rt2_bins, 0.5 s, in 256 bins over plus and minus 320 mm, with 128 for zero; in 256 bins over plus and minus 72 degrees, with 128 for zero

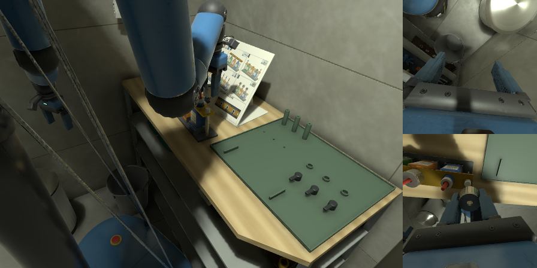R 448 -37 921, 0 -1 -100, -4 -100 1, 38. L 144 510 682, 0 0 -100, -30 95 0, 94. Base. Camera -111 -480 1290, 61 51 -61, 66 -75 2

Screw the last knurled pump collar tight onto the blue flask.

0 133 147 129 128 129 153 177 128 128 128 128 128 128 0 128 128 128
